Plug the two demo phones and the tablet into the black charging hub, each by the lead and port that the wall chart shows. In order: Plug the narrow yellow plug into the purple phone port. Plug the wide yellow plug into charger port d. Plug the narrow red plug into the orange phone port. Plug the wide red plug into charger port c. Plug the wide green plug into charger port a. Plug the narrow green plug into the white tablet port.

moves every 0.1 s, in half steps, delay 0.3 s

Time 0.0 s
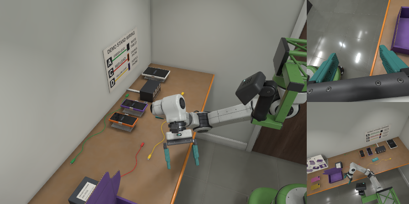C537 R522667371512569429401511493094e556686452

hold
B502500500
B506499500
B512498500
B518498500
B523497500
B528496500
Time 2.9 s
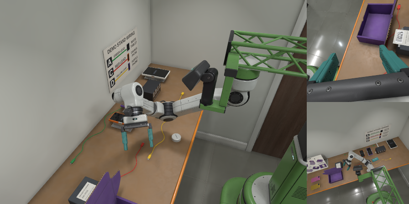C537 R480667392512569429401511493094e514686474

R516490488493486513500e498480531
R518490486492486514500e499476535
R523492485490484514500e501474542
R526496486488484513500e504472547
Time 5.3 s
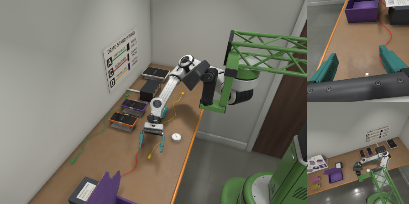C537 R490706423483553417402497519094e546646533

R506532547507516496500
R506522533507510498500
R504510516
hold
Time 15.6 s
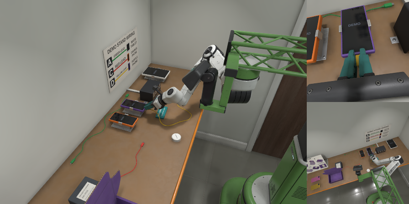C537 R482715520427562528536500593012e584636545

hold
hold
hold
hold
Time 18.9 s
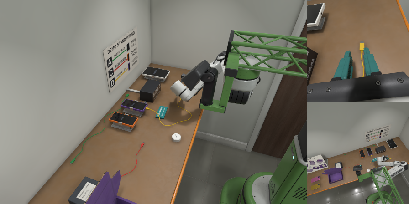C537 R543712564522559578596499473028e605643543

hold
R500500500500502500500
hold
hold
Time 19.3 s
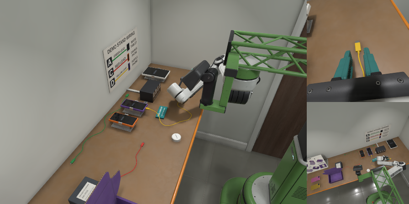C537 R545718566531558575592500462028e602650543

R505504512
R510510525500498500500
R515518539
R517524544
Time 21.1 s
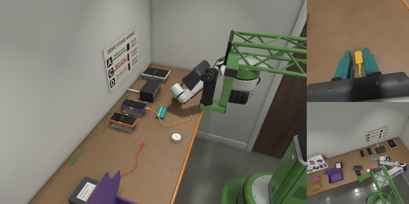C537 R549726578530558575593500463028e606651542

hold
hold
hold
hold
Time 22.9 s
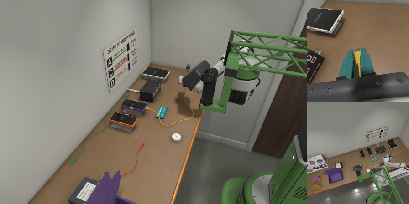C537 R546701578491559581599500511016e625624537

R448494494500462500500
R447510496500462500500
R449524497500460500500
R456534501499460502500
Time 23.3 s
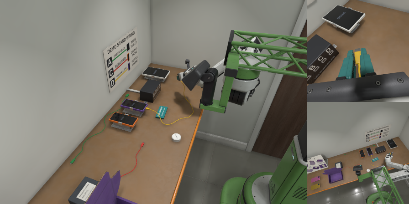C537 R539693576469558575592499539016e631619533

R464542505499462502500
R469546506498462499500
R471550507498462499500
R473550507500462500500
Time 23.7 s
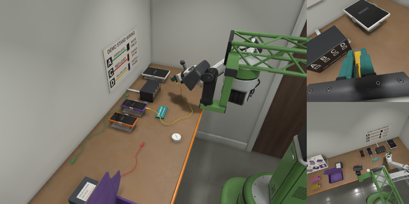C537 R528697576449558564578499563016e632623533

R473548507500462500500
R471542509500464500500
R471534509499470502500
R473524509499478502500
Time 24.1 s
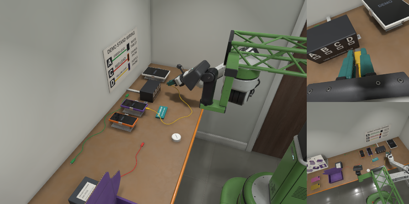C537 R521707577434559547557499582016e633633534

R477512508500488500500
R480504507
hold
hold
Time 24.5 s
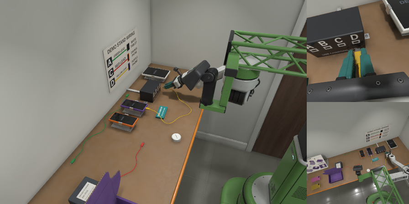C537 R515715579425558531538500592016e630643535

R500498500
hold
hold
R495498503
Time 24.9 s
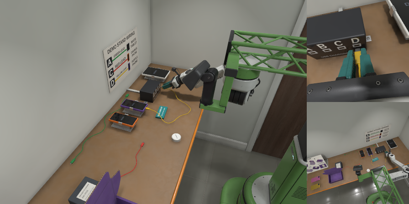C537 R513715580425558530536499593016e628644536

R489498503
R487498503
R489498503
R488498505
R486498507
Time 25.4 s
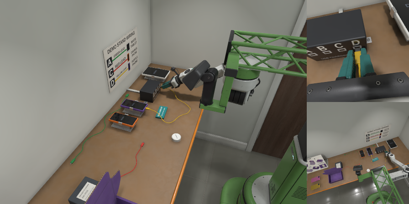C537 R511715581424558530536499593016e627644537

R481498508
R479498509
R481498508
hold
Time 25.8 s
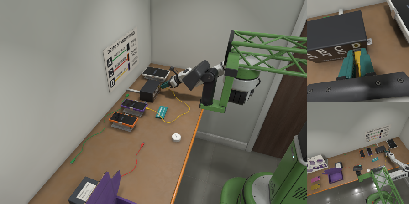C537 R510715581425559529536500593016e624643538

R493498502
R498498501
R500498500
R502498499
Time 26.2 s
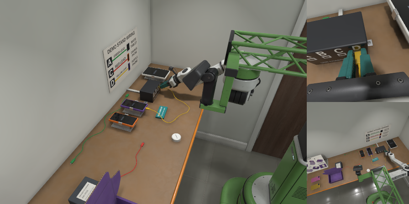C537 R508715582425560529536500593016e623642539

hold
hold
R502498499500500500512
hold
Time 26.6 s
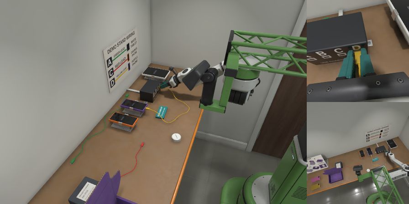C537 R508715582425559530536499593016e623643538

hold
hold
hold
hold
R505490497
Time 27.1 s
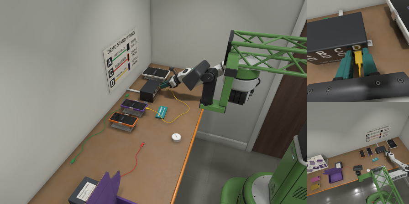C537 R509715582425559530536499593027e624643538

R514472493500502500500
R521454476500510500500
R518442449498522499500
R506446423498530499500
R493462407500532500500e478448505
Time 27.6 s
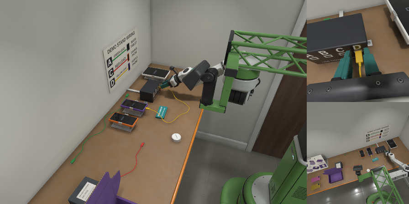C537 R510712581425558530537499593028e625641538

R480478402500532500500e455476515
R471490399499532498500e433496526
R467496398499532498500e409510532
R467500398500532500500e390528531
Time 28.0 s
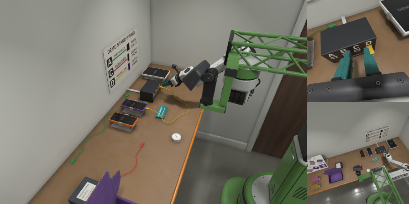C537 R512702567432559544554500584028e625627537

R467500398500532500500e375540527
R465502398499532498500e361556519
R463500397499532498500e347566507
R463502397500534500500e337574490
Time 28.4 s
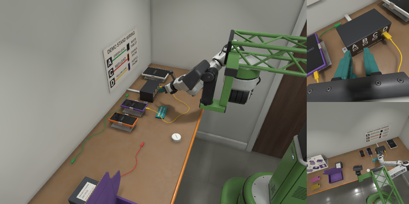C537 R506700546444559558572500570028e608628542

R465502398500532500500
R466502402499530498500e341540460
R468504403499530498500e317460439
R466500400501532498500e309402417
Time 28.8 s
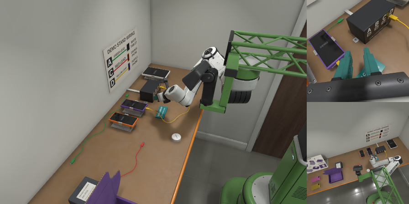C537 R499700524459560569586500551028e578641544

R465498398500534500500e327406396
R465498396498534499500e356438386
R466498394498534499500e380460382
R468500394498532499500e401466383
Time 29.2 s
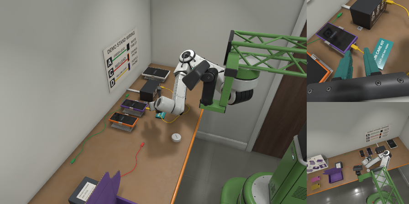C537 R492701504475560576595500532028e542636532

R468500394498532499500e415458376
R468500394498532499500e427454367
R466500394498534499500e441456362
R467502396498534499500e454466362
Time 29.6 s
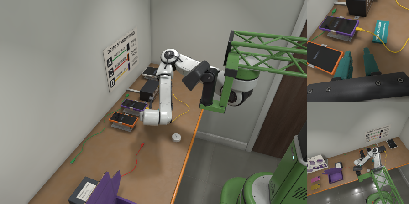C537 R485700482493560580600500508028e515626507

R467510396498532499500e463496374
R471524399498532499500e469528389
R477542415498532499500e478540403
R490562450498528501500e485550438
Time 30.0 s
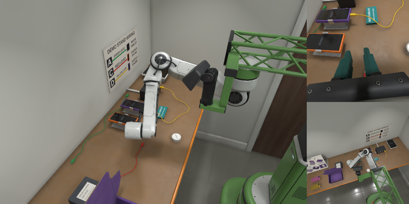C537 R478701460513561579599500484028e502617478

R500568484498524501500e491554473
R505556503499516502500
R506534508499510502500
hold
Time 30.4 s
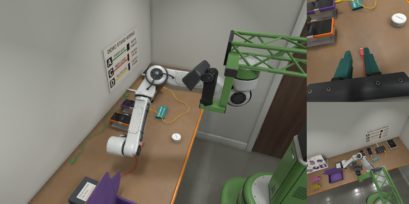C537 R473709442530561573592500462028e497625458

hold
hold
hold
R505506512
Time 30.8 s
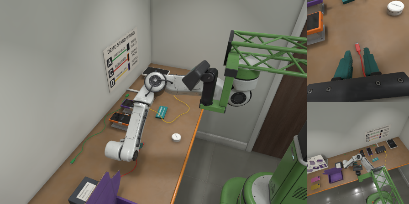C537 R474717443536562570589500454028e497631457

R512514526
R518520540501500498500
R521524545
R518528540e503508528
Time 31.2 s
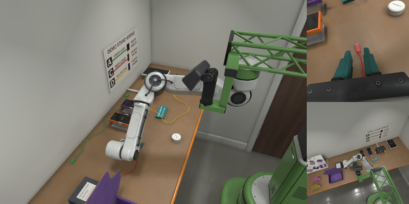C537 R475718445536562570589500454028e497631458

R515528529e502504515
R508522517e500508506
R504516507
R501508502
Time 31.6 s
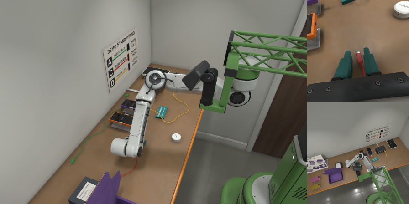C537 R479724453537561570589500454028e497633465

hold
hold
hold
R500500500500500500472
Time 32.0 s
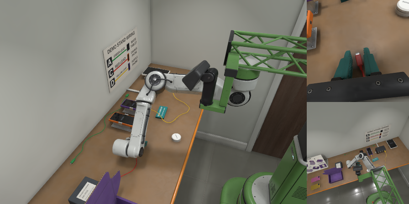C537 R480727455537561570589500454028e497634466

hold
hold
hold
hold
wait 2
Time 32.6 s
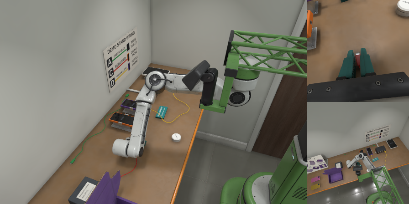C537 R480727455537561570589500454013e497634466

hold
R502480501
R502460507500498500500
R511440530500488500500
R523432556500480500500e521420553
R531438580500474500500e530420568
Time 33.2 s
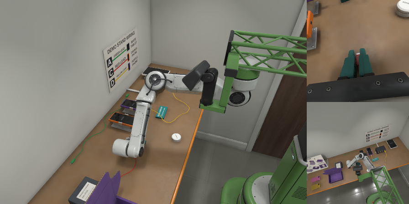C537 R480726455537561570589500454012e498633466

R535454594500472500500e537426572
R539466601501472498500e544454590
R539472601501472498500e552470601
R539478603502472501500e562486609
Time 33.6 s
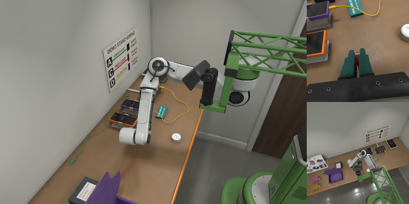C537 R484713465527562574594500466012e502619477

R537480603502472501500e572488610
R537482603500472500500e584496611
R536484605500470500500e593490601
R536488605500470500500e608500601
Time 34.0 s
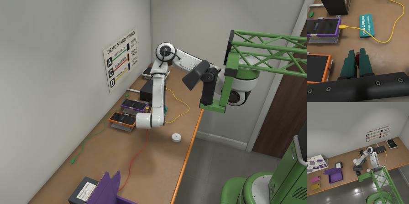C537 R492707487511562578599500486012e513611498

R535490604502470501500e625516605
R532490606502472501500e643526602
R530488605501472502500e658526589
R524486606499470502500e668524569
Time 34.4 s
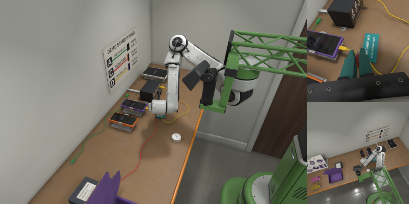C537 R499703509495562578600499508012e532610520

R512482603500470500500e663522549
R481472582502470501500e625520529
R448462548501470502500e575524514
R431470486499470502500e520532509
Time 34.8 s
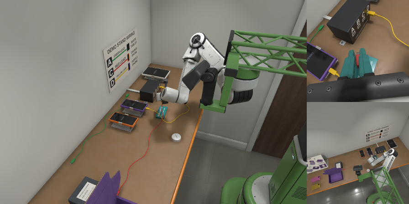C537 R505701531478562575596500528012e565615539

R432484430499470502500
R440496397500470500500
R448502391500470500500
R457504389500470500500
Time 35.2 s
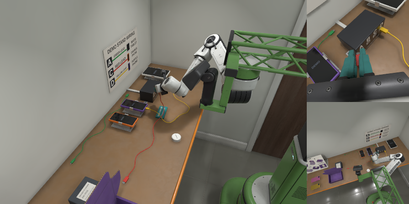C537 R497695541463562569588500548012e582620543

R462508386500470500500
R468510386500468500500
R474514386500470500500e427520479
R486520387499470502500
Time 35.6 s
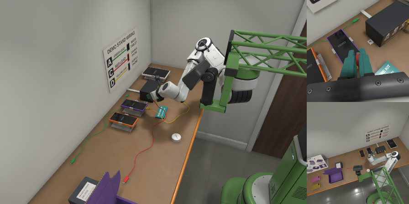C537 R486695519448562560575500566012e568624541

R496530389498470501500
R496552412498470499500
R485572440501472498500
R471572476500476500500e506570502
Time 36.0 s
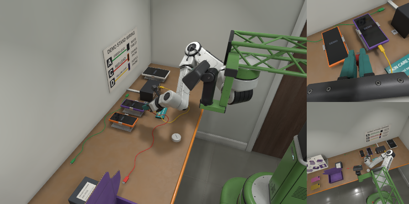C537 R481698494436561547559500581012e553629537

R462556502500480500500e524550510
R463532515498488499500
R470512513
R483500508
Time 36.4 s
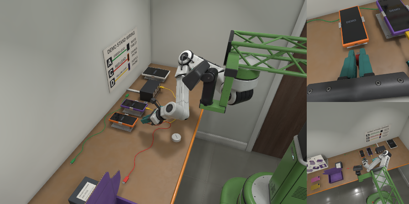C537 R478711481428561533542500591012e547641534

R495498503
hold
hold
hold
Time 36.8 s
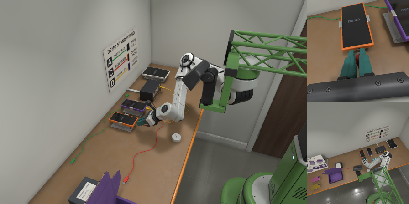C537 R472715483427562529537500593012e548643535

hold
R495500503
R490500506
R490500506
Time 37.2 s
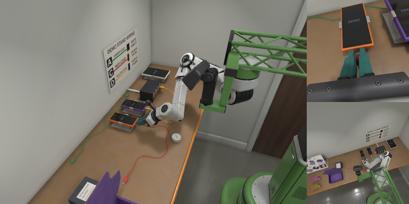C537 R472715483427562529537500593012e549643535

R491500504
R491498504
R488500505
R484500506501500502500
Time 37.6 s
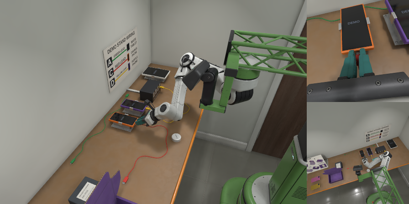C537 R470715484427562529537500593012e548643535

R481500508
R481500508
hold
R493500504
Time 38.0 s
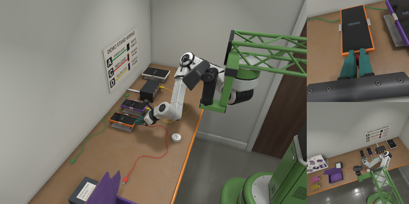C537 R469715484427562529537500593012e548643535

R498500501
R502500501
hold
R502500501500500500500
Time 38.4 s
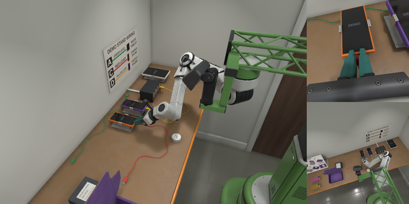C537 R468715485427562529537500593012e548643535

hold
hold
R502500499500500500516
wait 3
R502498501
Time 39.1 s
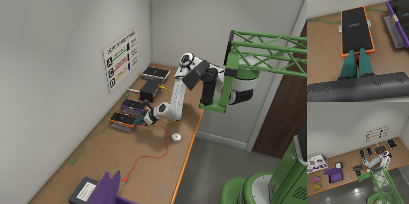C537 R468715485426561529536500593012e548643535

hold
R505490497
R512476493500498500500
R519462484500488500500
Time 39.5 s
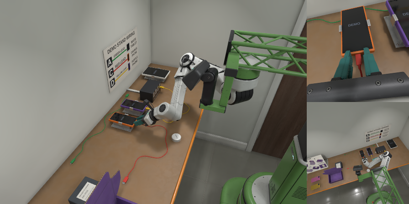C537 R469715485426561529536500593028e548643535

R522454471500476500500
R519454453500466500500
R512460439500462500500
R506472431500462500500
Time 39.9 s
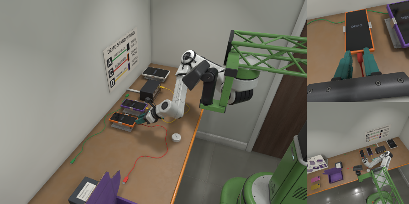C537 R471710482425561524531500595028e550640536

R501480426500462500500
R497486425499462502500
R495490424499462502500
R493494426500462500500
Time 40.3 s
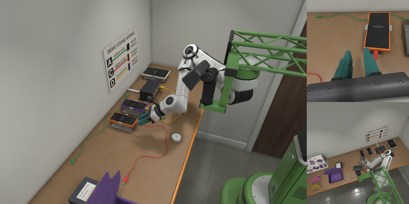C537 R474702469421561504505500600028e552631537

R491496425498462499500
R491498425498462501500
R491500425499462502500
R491502423500462500500
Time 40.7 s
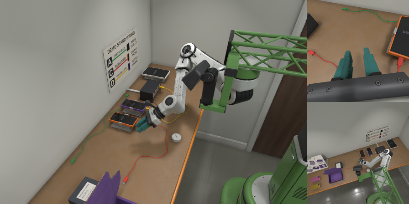C537 R472701453423561482477500597028e548628534

R491504425498462499500
R491506425498462499500
R490508427499462502500
R490514427499462502500
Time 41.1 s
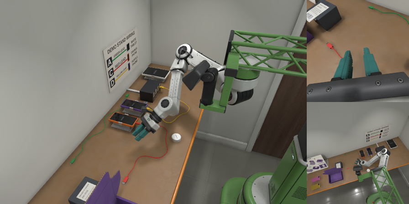C537 R470701437430560461451500587028e541628531

R489522431498462499500
R490530435498462499500
R491536440500462500500
R491542448500464500500
